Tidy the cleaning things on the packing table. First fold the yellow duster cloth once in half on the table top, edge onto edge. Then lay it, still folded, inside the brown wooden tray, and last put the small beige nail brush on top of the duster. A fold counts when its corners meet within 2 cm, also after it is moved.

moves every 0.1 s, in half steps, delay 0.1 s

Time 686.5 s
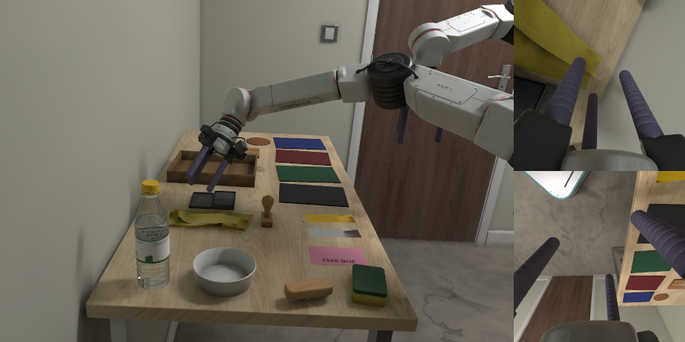C521 R612586544500600500429500430116e694505596 L469611511462576447459435436059e584537514

L538478471540464488500
L537478470540464488516e482440466
L536478472542464487500e482442462
L536478472541464485515
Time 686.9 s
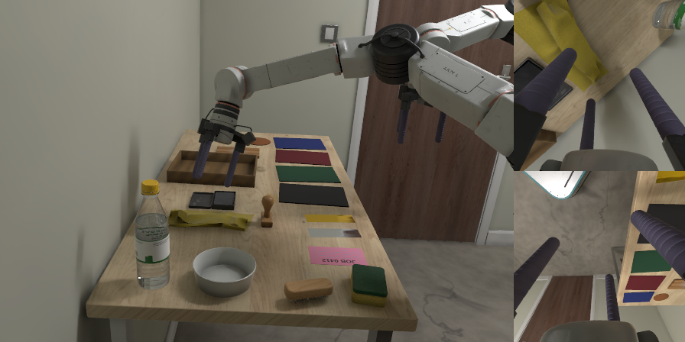C521 R612586544500600500429500430116e694506596 L476607505479590462473458413090e583526509

L537476474540464486500
L535474475540464488511
L532476478537468489500
L527480482530474490500
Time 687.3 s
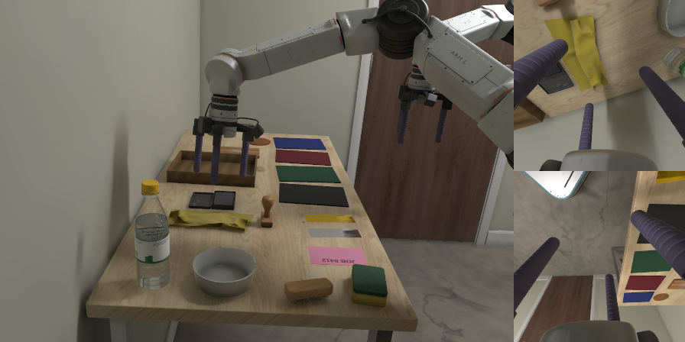C521 R612586544500600500429500430116e694506596 L484602499496600492499492400116e580507496

L515486489519484492500
hold
L502498499500500500500
hold
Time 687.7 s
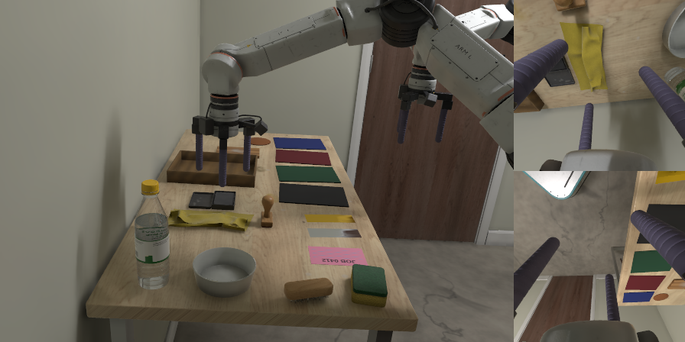C521 R612586544500600500429500430116e694506596 L485600498500600500506500400116e579504492

L504498498
L502500499501500502485
L489512500503494507500
L473528502505488517460
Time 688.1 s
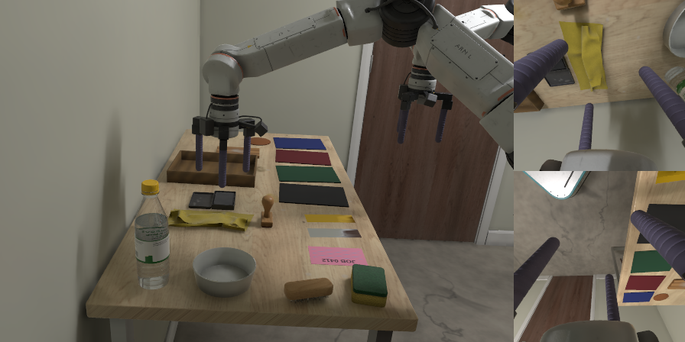C521 R612586544500600500429500430116e694506596 L485601498499600501506501400113e579504492

L455548506509480527465e497530525
L441562509512476534461e495540530
L434568508511474539500
L433568506512472540460
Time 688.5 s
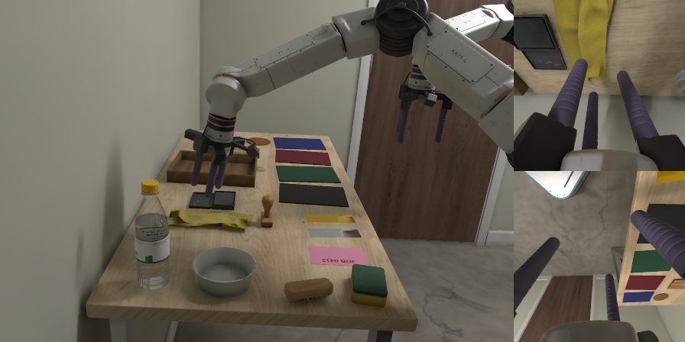C521 R612586544500600500429500430116e694505596 L472615500474596506523512403038e578511498

L439562504513474538500
L449556502511476532488
L468546500507484523500
L486538502503494512500e489536509
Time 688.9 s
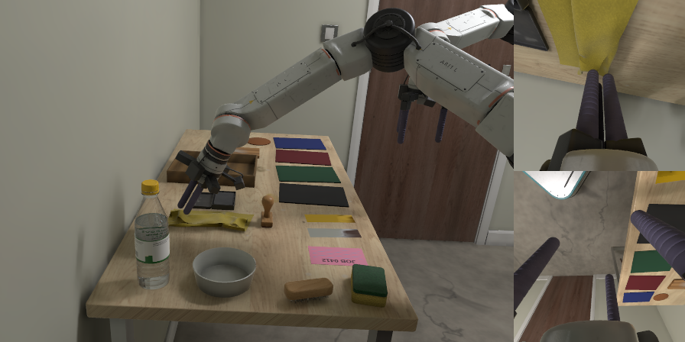C521 R612586544500600500429500430116e694505596 L461627501454588507534525409010e575518500

L496532500
L502528499
L504516498
L503504501501500502514
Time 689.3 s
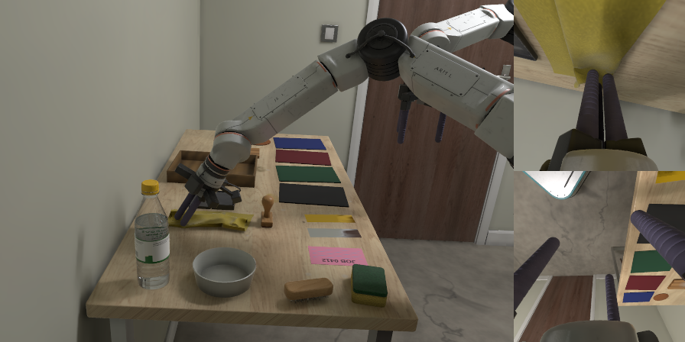C521 R612586544500600500429500430116e694505596 L459634501451587507535527410010e573523500

L500498506
L498498512498500501530
L497498514
L497502514497500499515
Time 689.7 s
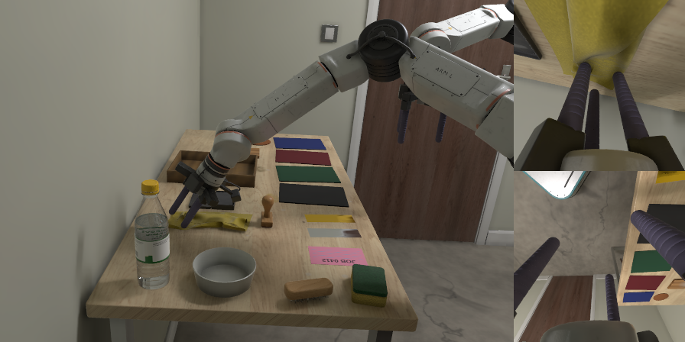C521 R612586544500600500429500430116e694505596 L459633503450586506534526410040e573524502

L496498517
L497500514499500498516
L496498517500500500500
L497500514500500500516
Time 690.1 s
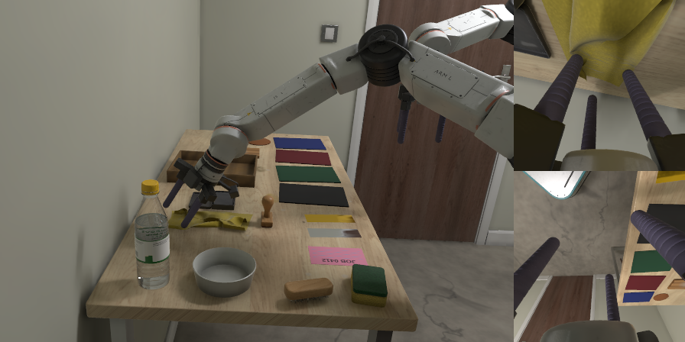C521 R612586544500600500429500430116e694505596 L457632506450587505535525410070e574527503

L496498517500500500500
L496500512
L499500509
L502500504
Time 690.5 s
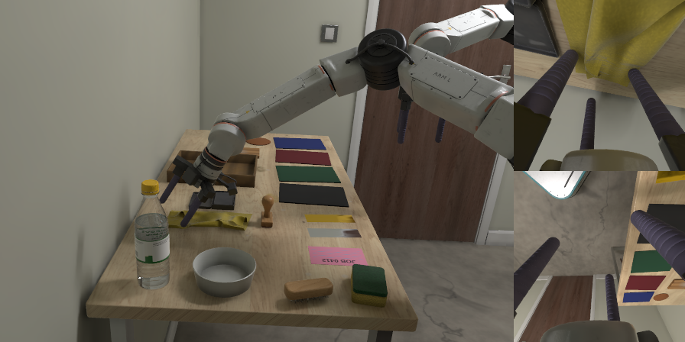C521 R612586544500600500429500430116e694505596 L456632509450587505535525410085e574529504

hold
hold
L502478499
L506454498501502497507
L525434492498508490500e513464495
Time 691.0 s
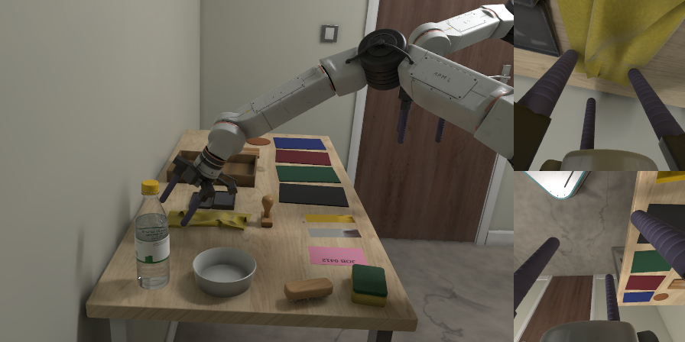C521 R612586544500600500429500430116e694505596 L456631509450587505535525410085e575528504

L548428485493516479516
L569432478491524467500
L582440473488528460509
L587444469486530456500
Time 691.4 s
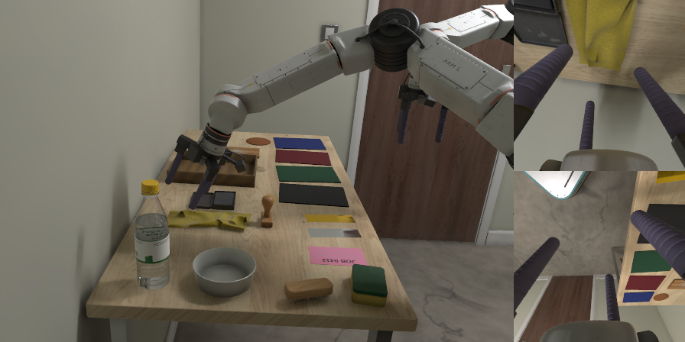C521 R612586544500600500429500430116e694505596 L465616507464593506527517405102e578516501

L585444470489530457505e494466470
L569454474490524465500
L551468481492516475500
L528482489496508484500
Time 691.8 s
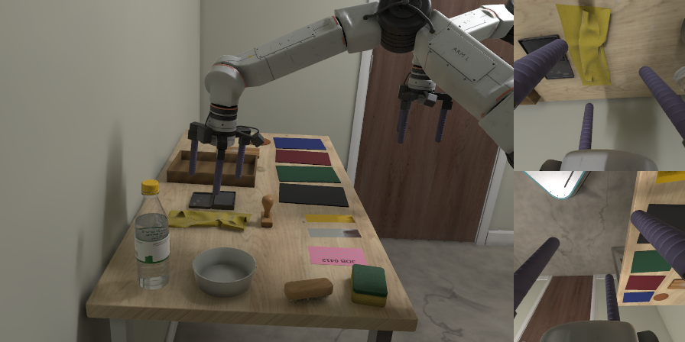C521 R612586544500600500429500430116e694505596 L482605500493600502509503400116e579506495

hold
hold
hold
hold
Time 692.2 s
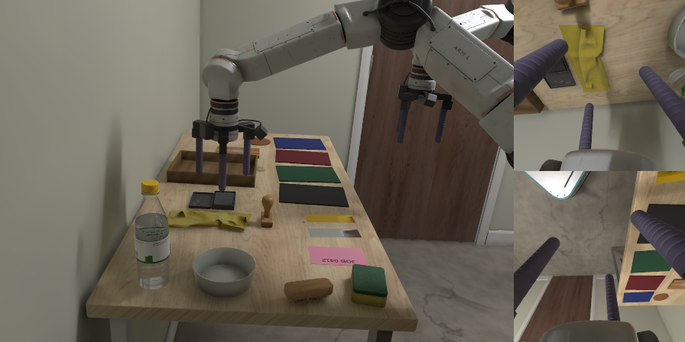C521 R612586544500600500429500430116e694506596 L485603499500600501506501400116e578505493

hold
L502512504506522504494
L499528509511546506487
L500534511514556507500
L500536511516558508493e480500478
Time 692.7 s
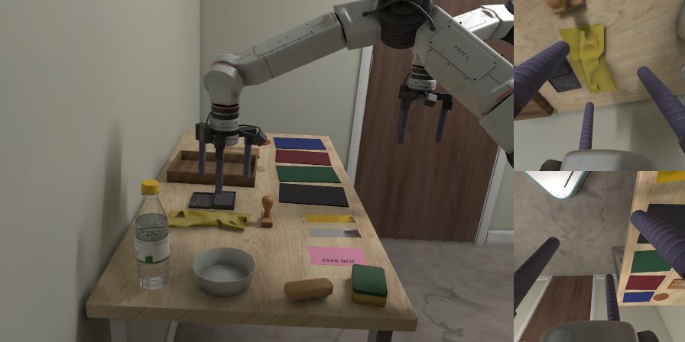C521 R612586544500600500429500430116e694505596 L485608501498600506483506402103e576504490

L500536511517560510500e475504476
L500534511516560508493e469506467
L501534513516560508500e463510463
L501534513517562510492e460514460
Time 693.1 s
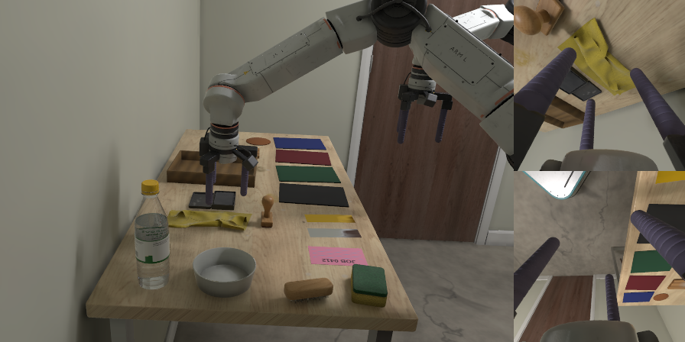C521 R612586544500600500429500430116e694506596 L485615503498598518445514417089e572504485

L502536510517560510500e459518458
L502536510516558508497e457526459
L503538507511548506500
L502540506509532505500
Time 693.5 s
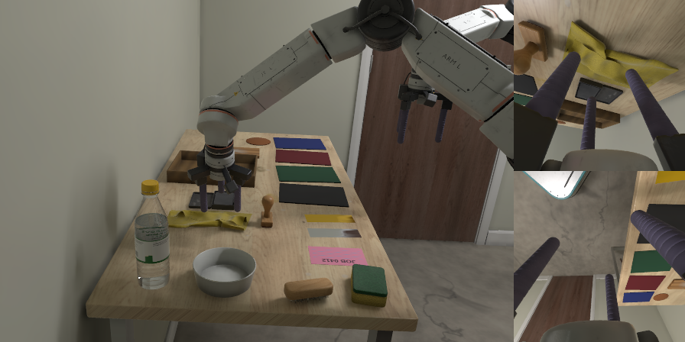C521 R612586544500600500429500430116e694505596 L484625505504595531411518457077e562509475

L503540503506516504500
L504534500
L504518498
L504502498500498500514
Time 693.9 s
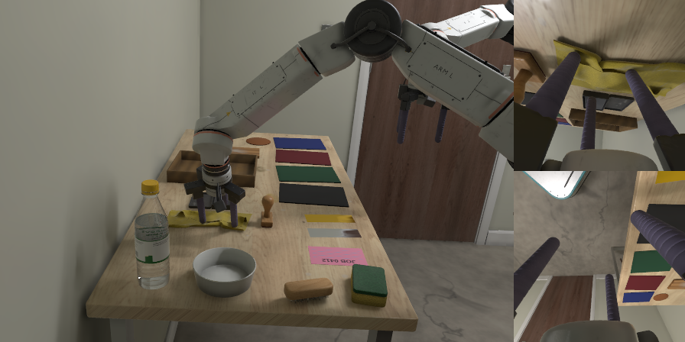C521 R612586544500600500429500430116e694505596 L484633506505594534407517468077e559513473

L510500503
L515500505500500500528
L517500504
L517502504
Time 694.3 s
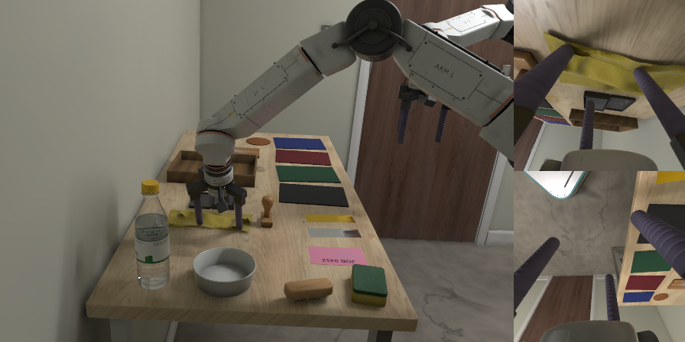C521 R612586544500600500429500430116e694505596 L486633507505594534407517467105e559512474

L514502503
hold
L504502500
hold
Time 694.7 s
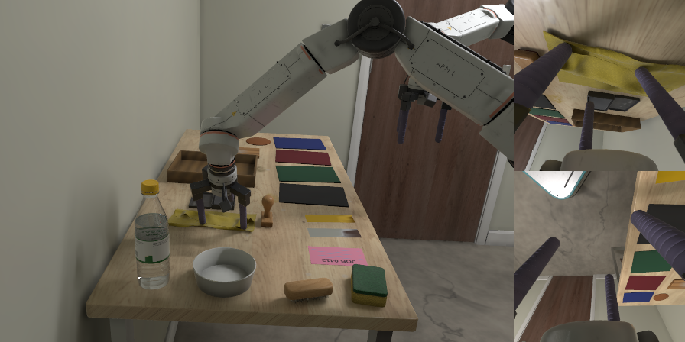C521 R612586544500600500429500430116e694505596 L487633507505594534407517468105e560511474

L504498500
L504478500e507496508
L502454499500496500500
L503442497495482498500
L504442494490466496503
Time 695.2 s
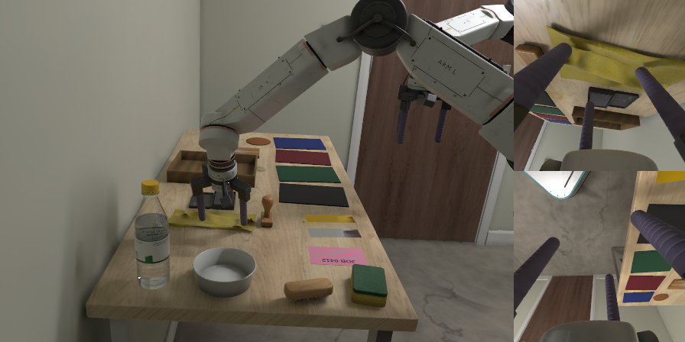C521 R612586544500600500429500430116e694506596 L487627507505594533408517464105e564506475

L501454493486452493500
L503466490485444491505
L503470490486442493500e532498547
L502470488484442493500e532506552
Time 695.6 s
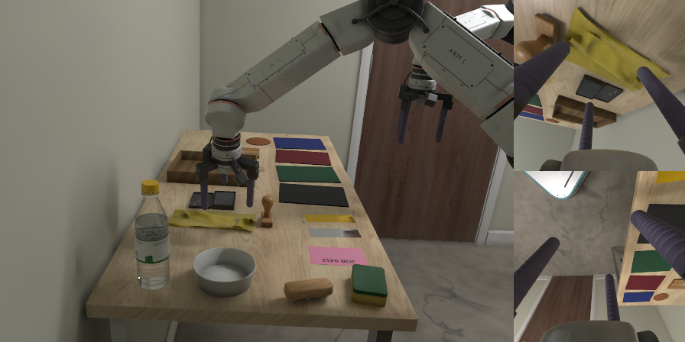C521 R612586544500600500429500430116e694506596 L487618505499597524429517431110e572502483

L504470488484444492500
L504470490484442492504
L505470487484442492500
L505472487484442492500
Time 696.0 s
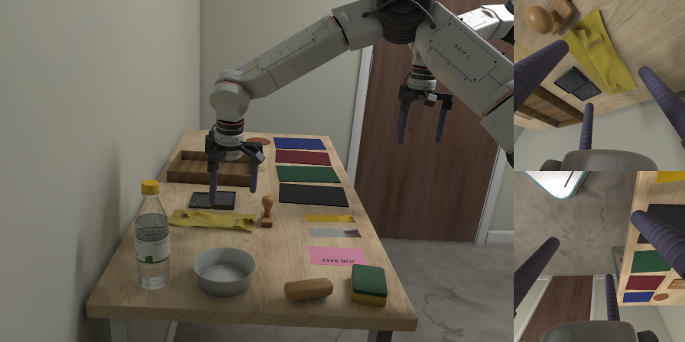C521 R612586544500600500429500430116e694506596 L488611503497599511468510406114e578503491

L504474490486446493500e507522527
L505476491487454495500
L504484494492474497500
hold
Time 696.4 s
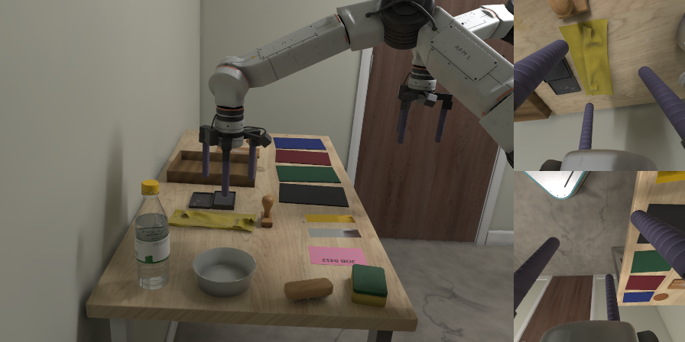C521 R612586544500600500429500430116e694506596 L488607501499600501502501400114e580505495

hold
hold
L503498501500500500500
hold
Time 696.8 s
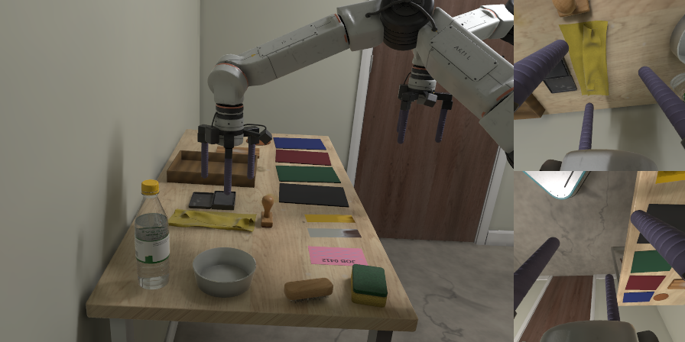C521 R612586544500600500429500430116e694506596 L488606500500600500506500400114e580505495

L500508500502498504478
L496524500504496509500
L493548503509490518460
L486568503513486527460e509518522
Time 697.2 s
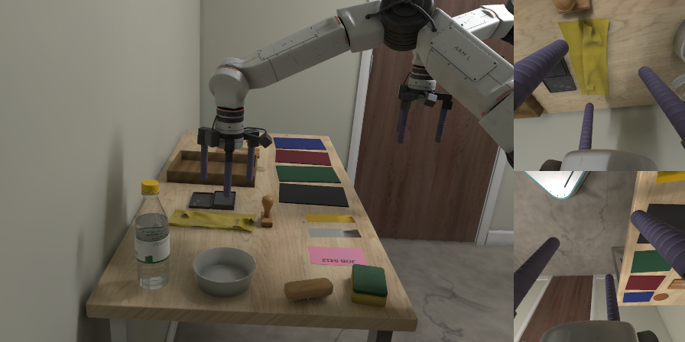C521 R612586544500600500429500430116e694506596 L487610501495600502508503400103e581506497

L486574502512486530460e507522523
L487570501511486528460e500520515
L492558501509490522460e492518507
L496544500505494511478e486520503
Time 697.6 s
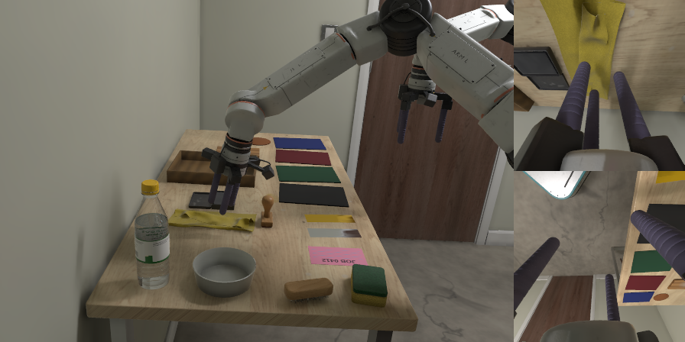C521 R612586544500600500429500430116e694505596 L484627501475596510517514403026e581510500

L499534498502498504500e484522502
L502532499e486522503
L503522501501500502500
hold
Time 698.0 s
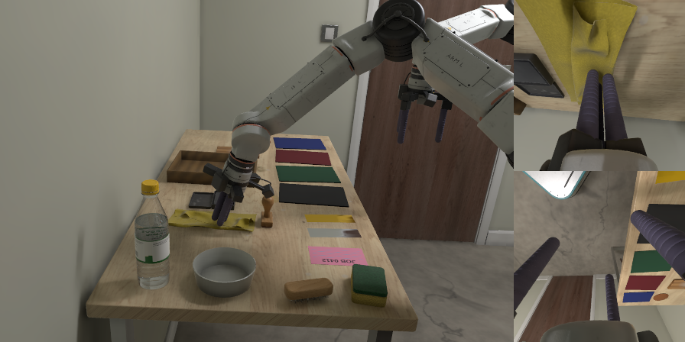C521 R612586544500600500429500430116e694505596 L483635501472595511518516403010e579513500

L503502503500500500516
L500502511
L499500518500500500532
L501500517
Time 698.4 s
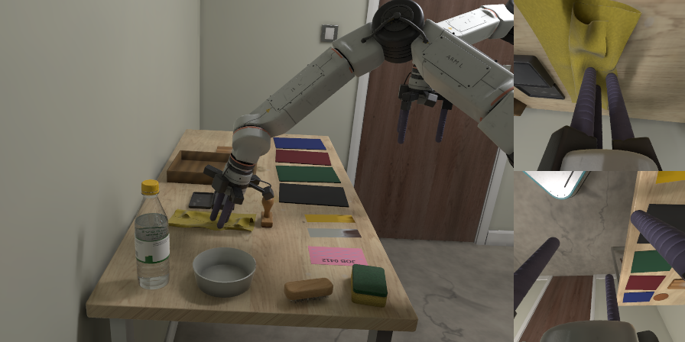C521 R612586544500600500429500430116e694505596 L483634503471595511518517403026e579513500

L500502515497500499520
L499502518
L499502518500500500519
L499500520
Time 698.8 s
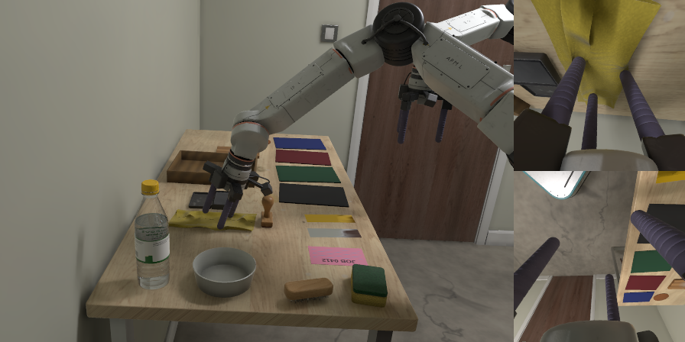C521 R612586544500600500429500430116e694505596 L482634506471595510518515403060e580515502

L501502519500500500519
L499500520
L500502515
hold
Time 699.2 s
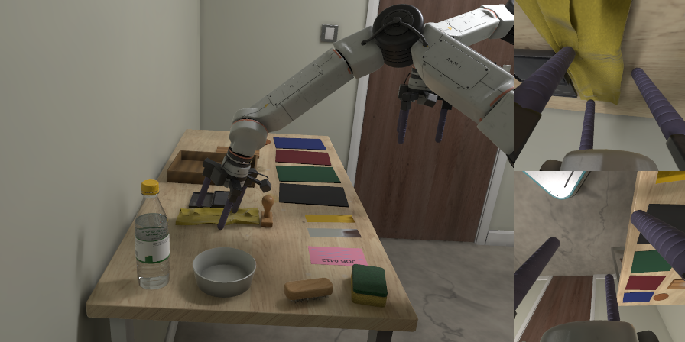C521 R612586544500600500429500430116e694505596 L482633511471595511518516403095e581516503

hold
hold
L502480499
L504456498497502499506e516490507
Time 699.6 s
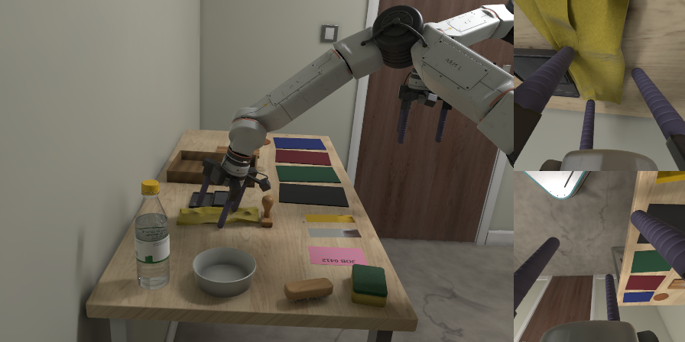C521 R612586544500600500429500430116e694505596 L482633512472595511518516403095e581516504

L513428495494506492500e520478501
L527412487491510482516e513470490
L537406480488514475500e505466481
L541412479485516469505e495474476
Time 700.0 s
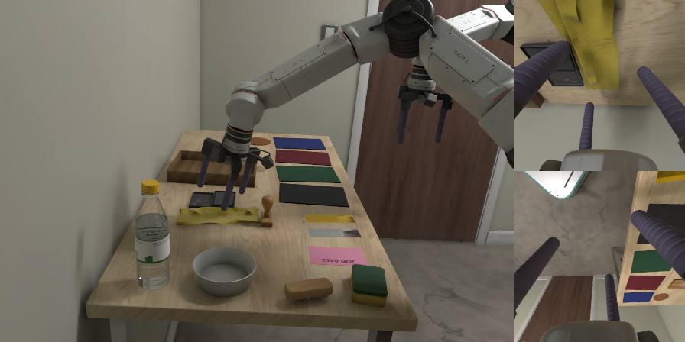C521 R612586544500600500429500430116e694505596 L486615510483598506512508401111e585508502

L534428477488514470500e486484477
L525450481491510478500e484492483
L515474489e489498489
L507490497498502496500
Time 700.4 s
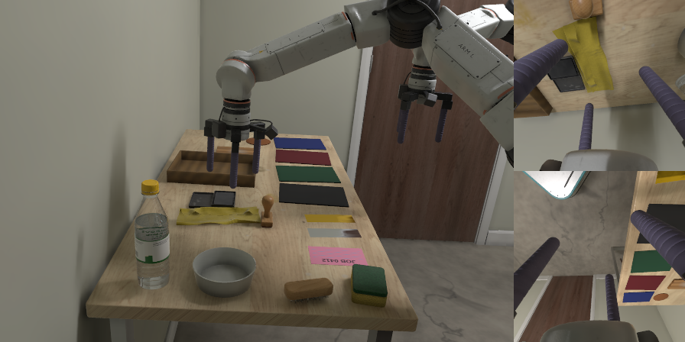C521 R612586544500600500429500430116e694505596 L491604506499600500505500400116e584505498

hold
hold
hold
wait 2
L501500502
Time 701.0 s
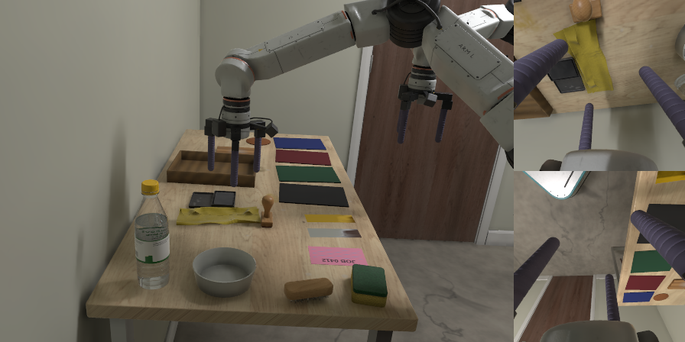C521 R612586544500600500429500430116e694506596 L492604506500600500505500400116e584504498

hold
hold
hold
L493518503500484506479
L483542507503468512460
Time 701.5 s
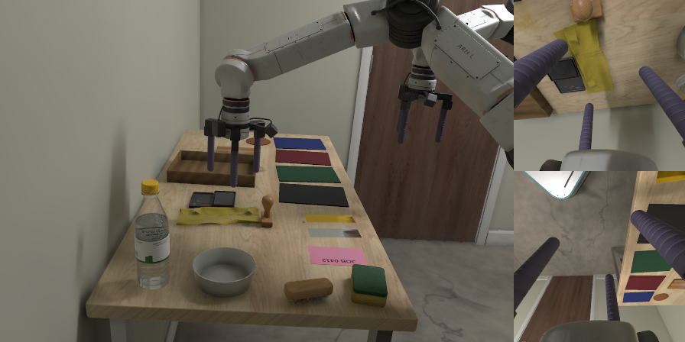C521 R612586544500600500429500430116e694506596 L491604506500600500505500400116e584505498

L474560511505458517460
L468568511505450522460
L468572511505446524460e502562542
L470570510505448524460
